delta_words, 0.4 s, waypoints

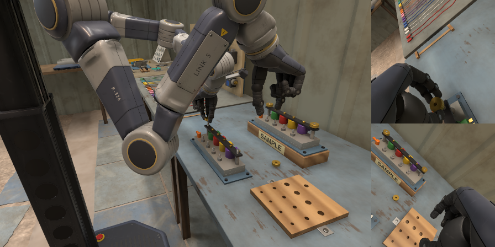R 173 173 455, 0 100 0, 88 0 48, 23, tips 15 21 124, 15 73 125, 7 44 74, -10 40 66, -21 39 59. L 66 322 764, 0 100 0, 33 0 -95, 16, tips 15 -29 124, 24 -61 125, 5 -60 124, -10 -42 56, -22 -42 51. Base. Camera 425, -2 41 91, 100 5 0

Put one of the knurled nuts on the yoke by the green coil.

R right 0 close 1t500500500m500500499r500500500l500500500 L down 10 close 15t502485496i498509497m501505498r500499500l501501501 B500500500
